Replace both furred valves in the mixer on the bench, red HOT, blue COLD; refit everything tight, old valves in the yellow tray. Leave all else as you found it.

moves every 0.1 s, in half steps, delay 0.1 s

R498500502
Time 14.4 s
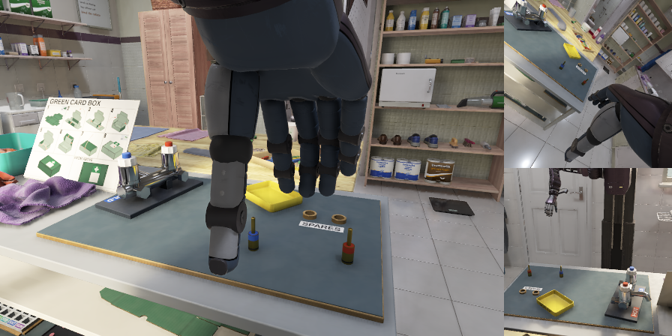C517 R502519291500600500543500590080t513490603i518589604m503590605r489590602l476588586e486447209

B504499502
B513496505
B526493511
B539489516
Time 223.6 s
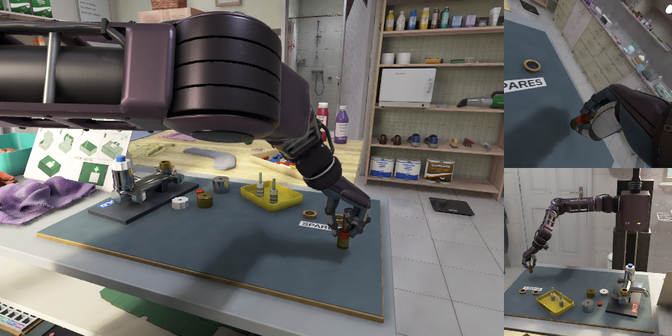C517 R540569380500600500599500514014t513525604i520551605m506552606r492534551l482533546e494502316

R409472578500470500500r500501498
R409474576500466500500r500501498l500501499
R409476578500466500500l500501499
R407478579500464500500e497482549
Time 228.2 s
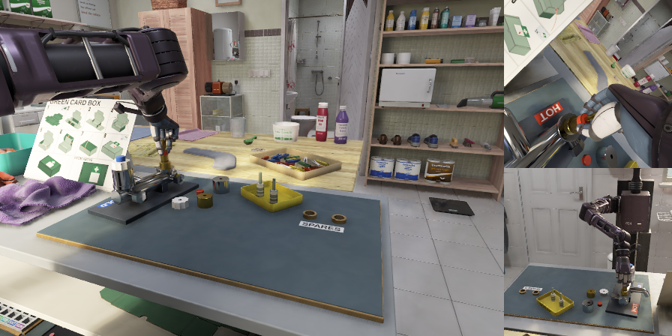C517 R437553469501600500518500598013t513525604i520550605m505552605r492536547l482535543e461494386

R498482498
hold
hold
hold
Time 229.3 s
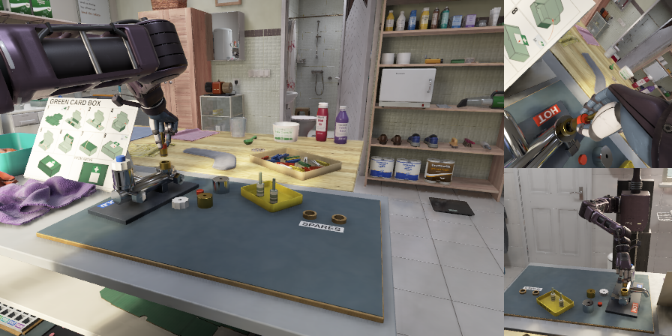C517 R437550469501600500518500598013t513525604i520550605m505552605r492536547l482535543e461493385

R498510500500500502500
R500520500
R500526500500500502500
R498520500
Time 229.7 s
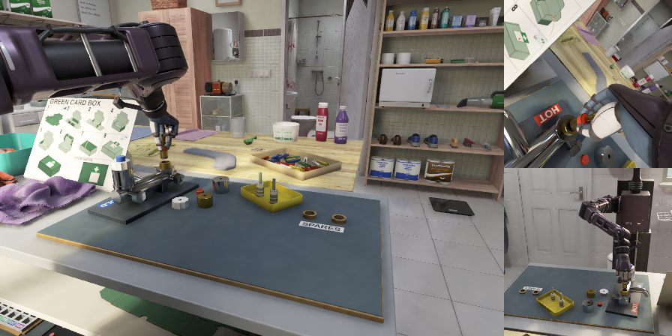C517 R437552469500600500518500598013t513525604i520550605m505552605r492536547l482535543e461494385

R496516499
R496514499
R498514498
R500516498
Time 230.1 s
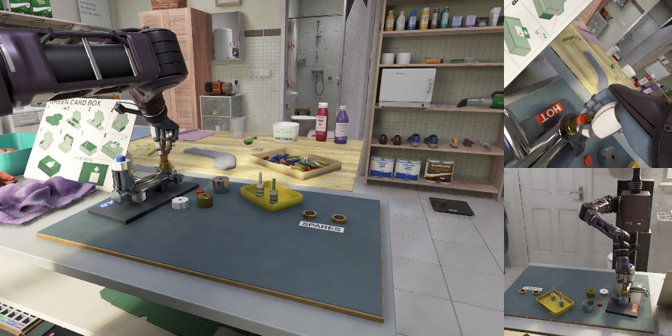C517 R437555469500600501518499598013t513525604i520550605m505551605r492536547l482535543e461497386

hold
R498512498
hold
hold
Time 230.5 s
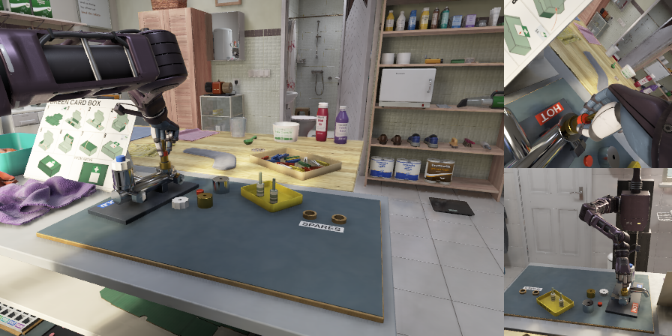C517 R437556469500600501518499598013t513525604i520550605m505551605r492536547l482535543e461497386

R498502498
R498494498
R498484498
R498474498
R498466498
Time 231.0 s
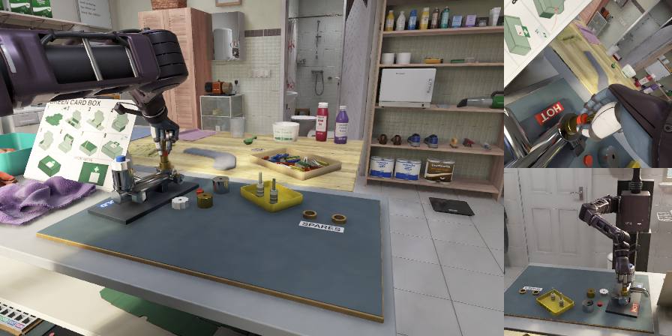C517 R437555469500600500518500598013t513525604i520550605m505552605r492536547l482535543e461496386

R498470498
R498482498
hold
hold
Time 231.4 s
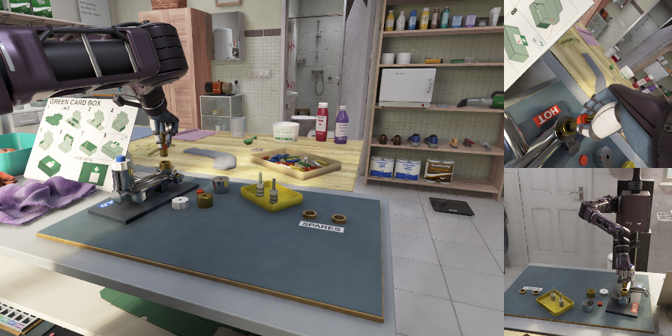C517 R437550469500600500518500598013t513525604i520550605m505552605r492536547l482535543e461494385

hold
R498510498
R500520498500500502500
R500526498
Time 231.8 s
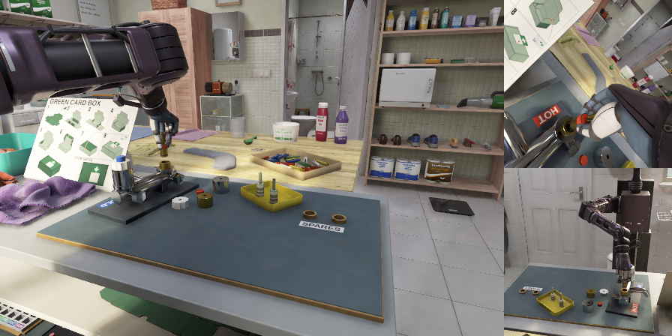C517 R437551469500600500518500598013t513525604i520550605m505552605r492536547l482535543e461494385

R500522500
R498516500
R498514498e496500503
R498514498e496500503
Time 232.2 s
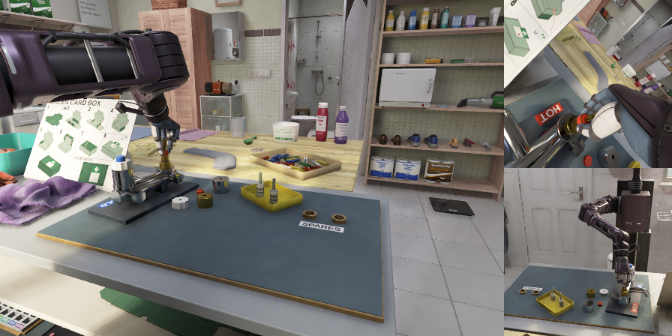C517 R437555469499600501518500598013t513525604i520550605m505551605r492536547l482535543e461497385

R498516498
hold
hold
R500512498t503521492i499492497
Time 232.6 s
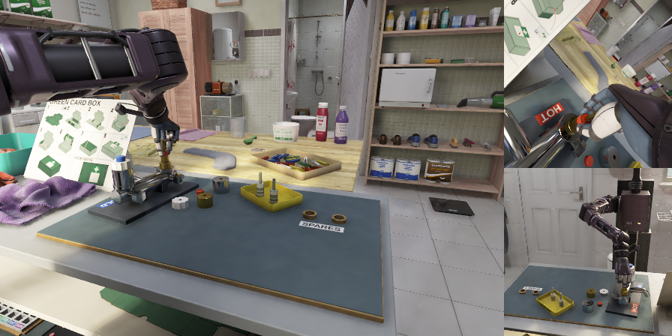C517 R437556469499600501518499598013t513525604i520550605m505551605r492536547l482535543e461497386

hold
hold
R498502498
R498494498
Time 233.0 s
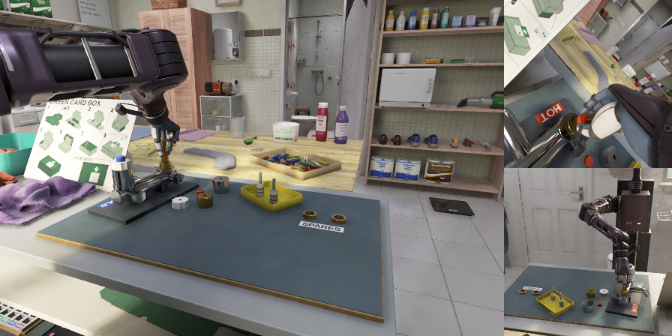C517 R437556469499600501518499598013t513525604i520550605m505551605r492536547l482535543e461497386

R498484498
R498474498
R498466498t502520493m499488494
R498468498
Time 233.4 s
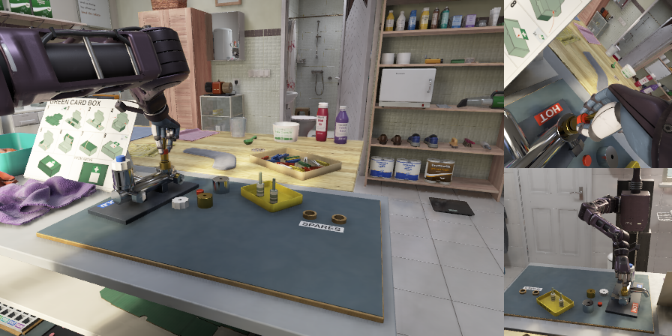C517 R437552469499600500518500598013t513525604i520551605m505552605r492536547l482535543e461495385

R498482498
hold
hold
hold
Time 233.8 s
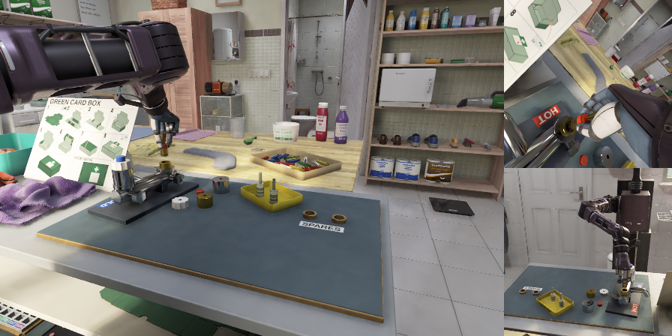C517 R437550469499600500518500598013t513525604i520551605m505551605r492536547l482535543e462494385

R496510499
R494520501
R494526501
R496522501
R498516498
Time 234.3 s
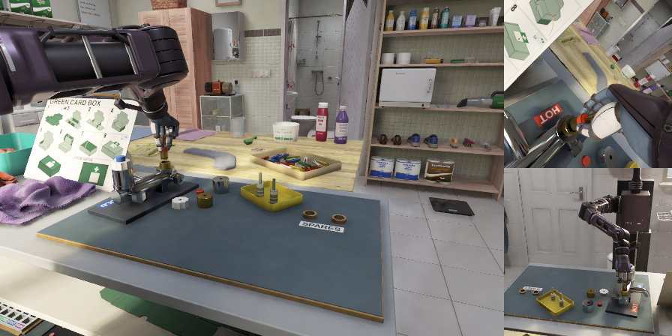C517 R437554469499600500518500598013t513525604i520551605m505551605r492536547l482535543e461496386

R500514498
R498514498
R498516498498500500500
R498514498
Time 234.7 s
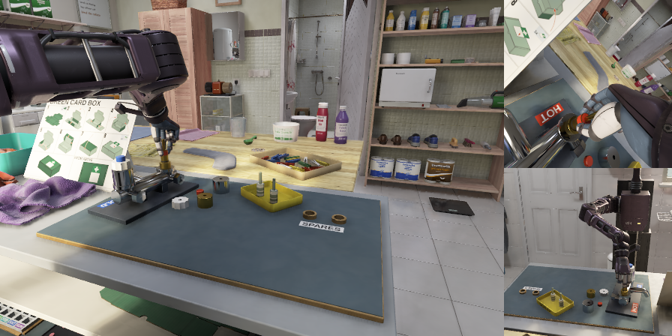C517 R437556469499600501518500598013t513525604i520551605m505551605r492536547l482535543e461497386

hold
hold
R498504498
R498494498
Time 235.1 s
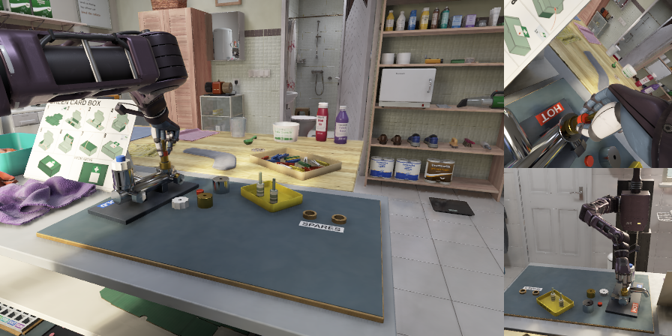C517 R437556469499600500518500598013t513525604i520550605m505551605r492536547l482535543e461497386

R498484500t501520493m500489495
R498474500
R496466499
R495468497
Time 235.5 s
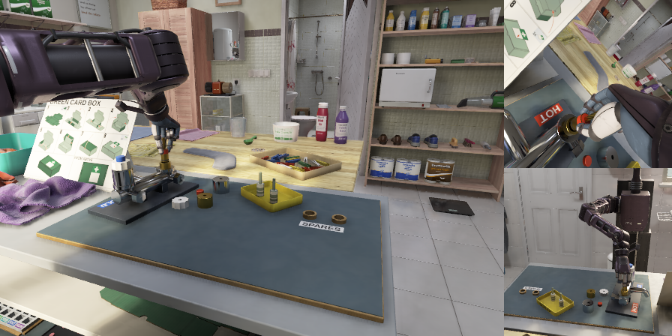C517 R437552469499600500518501598013t513525604i520551605m505551605r492536547l482535543e461496385

hold
hold
hold
R498498498
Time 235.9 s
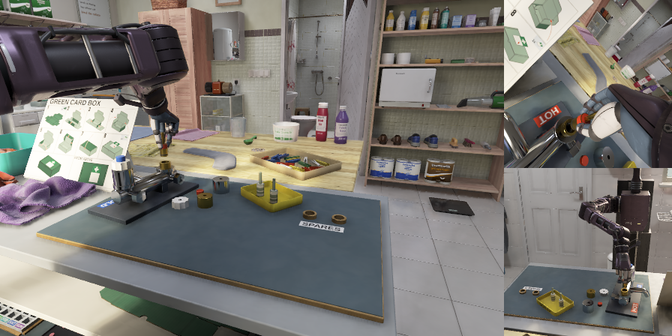C517 R437550469499600500518501598013t513525604i520551605m505551605r492536547l482535543e461495385

hold
R497502496e500498500
R497514494
R497522494
R497522496
R498518498
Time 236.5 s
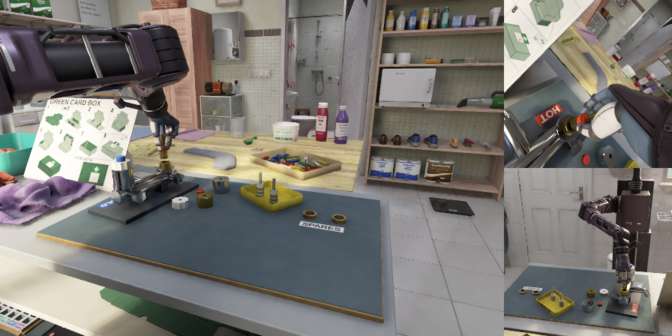C517 R437553469499600500518501598013t513525604i520551605m505551605r492536547l482535543e461496385

R498514498
R498514498
R498516498
R498518498
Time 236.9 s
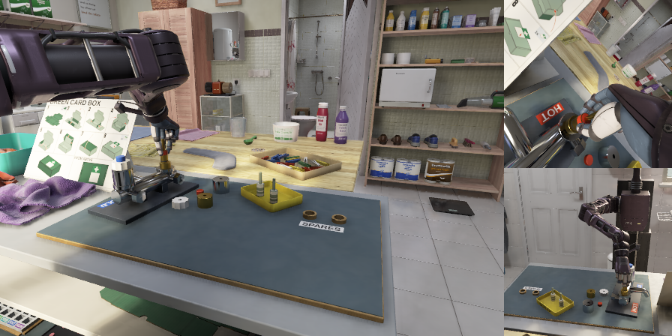C517 R437555469499600500518500598013t513525604i520551605m505552605r492536547l482535543e461497385

hold
hold
R497504496t500515495i499494498m500491497
R497500496t500505499i500498499m500497499
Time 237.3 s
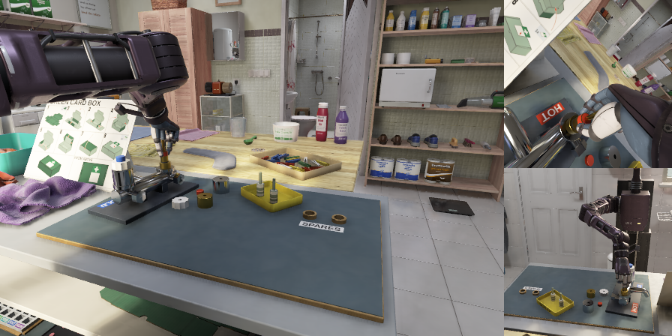C517 R437556469499600500518500598013t513525604i520551605m505552605r492536547l482535543e461498386

R498498498t500499500i500501500m500501500
R498496498t500497500i500503500m500503500
R498484498t500495500i500505500m500505500e498486500
R498466500t500486500i500515500m500515500r500500501l500499503e499474496
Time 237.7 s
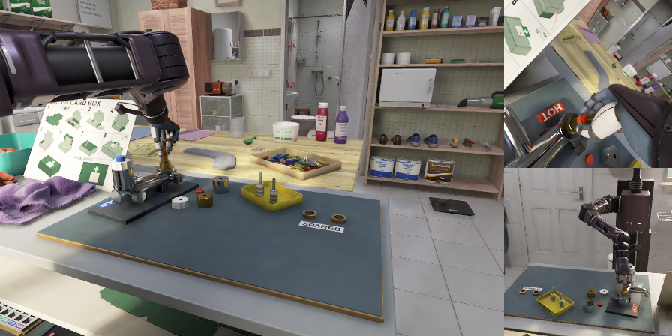C517 R437556469499600500518501598018t513523604i521553605m505554605r492536547l482535543e461497385

R499446504502500498500t500489500i500513500m500513500r500498505
R498438509t500494500i499508500m500508500r500499504l501498505
R498446513l500500503
R500462512500500498500r500498503l500500503
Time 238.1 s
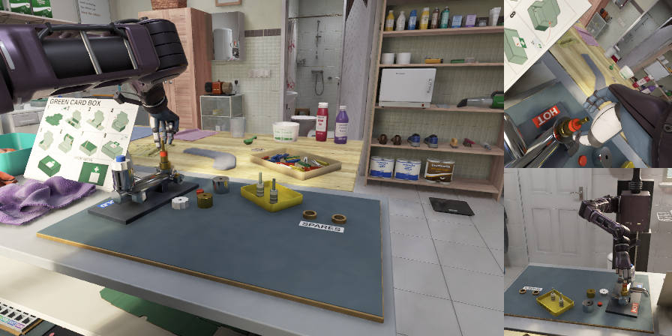C517 R437547470499600500518500598042t513512604i520566605m505567605r492535551l482533546e461492385

R500480508r500498503
Rl501499502
Rr500501502
Rr500501501
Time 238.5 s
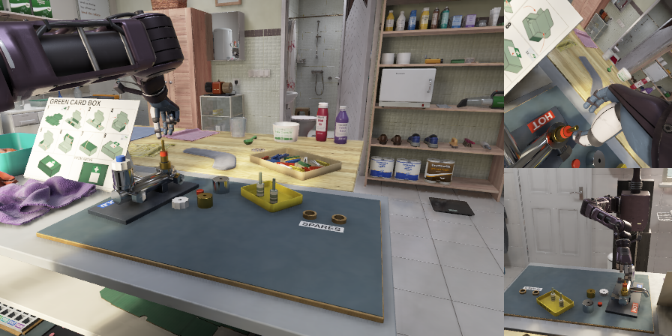C517 R438543471500600500518500598042t513512604i520566605m505567605r492533555l482533550e459490386

hold
R500498508
R504498524
R503502528
R501510518
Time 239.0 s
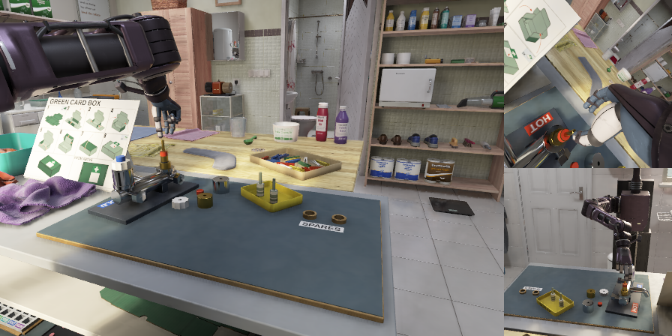C517 R438542474500600500518500598042t513512604i520566605m505567605r492534555l482533550e458491387

R499514504
R500514498
R498512498
R498518498
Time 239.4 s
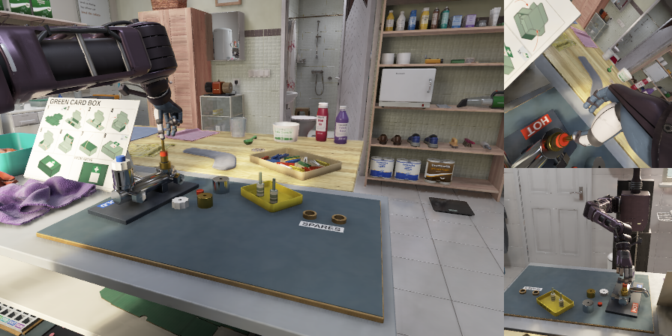C517 R439544476500600500518500598041t513513604i520566605m505567605r492534555l482533550e456493389

R498522500
R498528500
R500530502
R500534502
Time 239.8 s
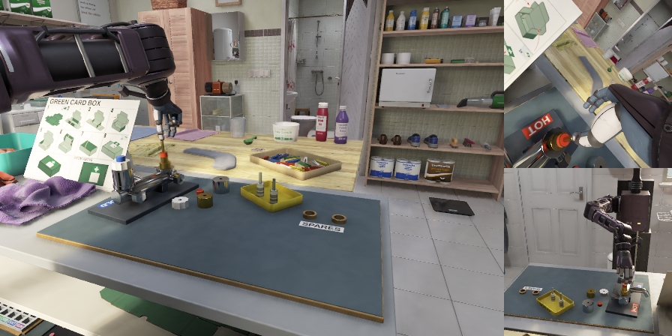C517 R438545475500600500518500598043t513511604i520566605m505567605r492534555l482533550e456494389

R501534504t500502501
R501532504t500505501
Rt501510501
Rt501514500
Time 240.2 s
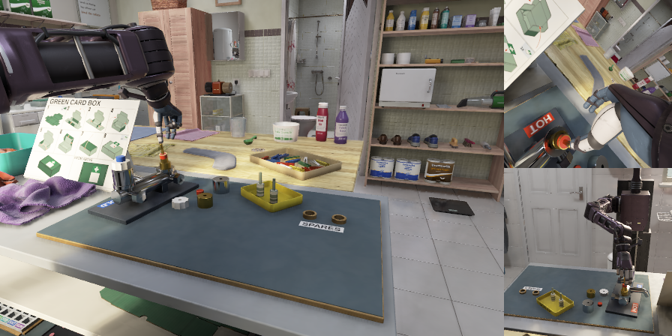C517 R438546475499600499518501598052t511502604i520566605m505567605r492534555l482533550e455495389

Rt502516500
Rt502517500
Rt503519500
R503530506t503520499
R503536507t503521499
R501542508t503523498
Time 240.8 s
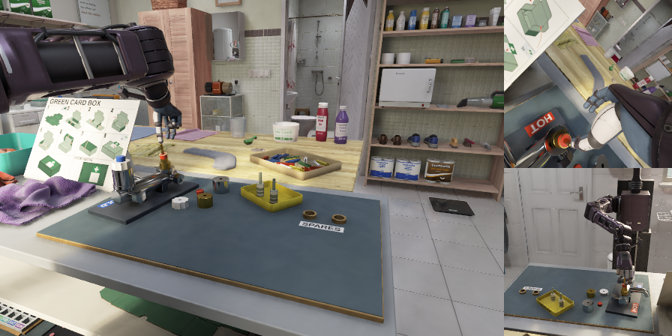C517 R438546475499600499518501598050t511504604i520566605m505567605r492534555l482533550e455495389

R502548510t504524498
R504548509t504525498
Rt505526497
Rt505527497
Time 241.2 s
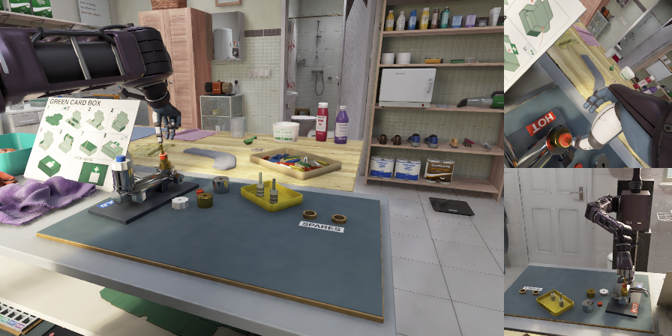C517 R438546474499600498517502598048t511506604i520566605m505567605r492534555l482533550e454496390

R506548511t506528497
Rt506528496
R506540511t506529496
R506522511t506530496
R503498506t501508500i500495500m500495500e514482489
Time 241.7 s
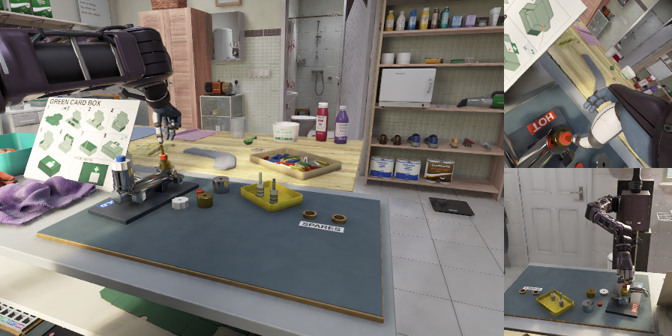C517 R438548474499600497517503598037t513517604i520566605m505567605r492534555l482533550e454496390

R499470492t498490503
R490466471t497487503m500495500
R489490453t498491501i500498500
R489520455
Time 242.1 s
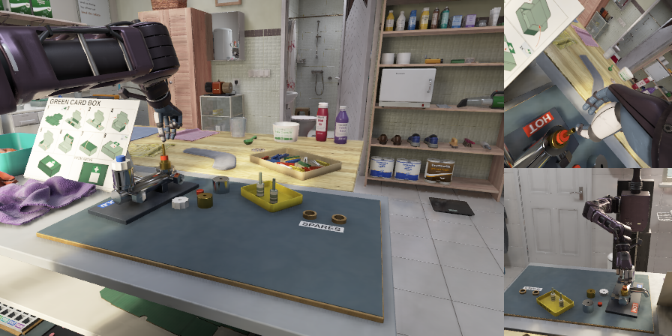C517 R438545473500600500518500598028t514521604i520562605m505562605r492534555l482533550e459492386

R492542471
R496550489t500504500i500496500m500495500
R495546497
R496534499i500496500m500495500
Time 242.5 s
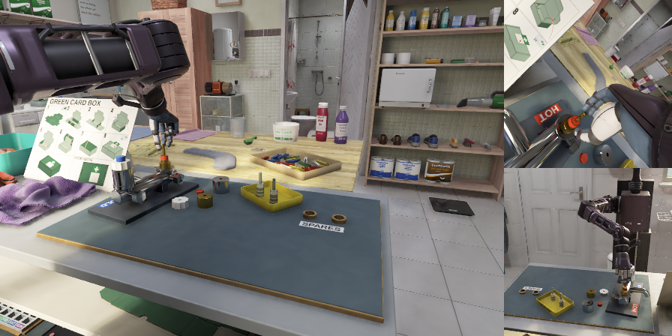C517 R437552468500600500518500598028t513519604i520560605m505560605r492534555l482533550e462494385

R498518498t500504500i500496500m500495500
Ri500496500m500495500
Rt499503500i500496500m500495500
Rt499503500i500496500m500495500
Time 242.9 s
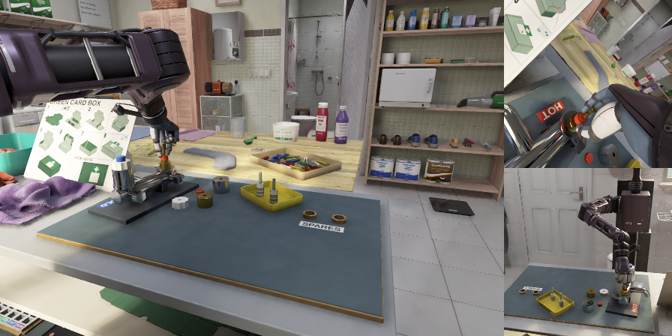C517 R437556468500600500518500598017t513524604i520555605m505554605r492534555l482533550e462496385

Rt500504500i500501500m500495500
Rt500504500i500501500m500495500
Rt500504500m500495500
Rt500504500m500495500
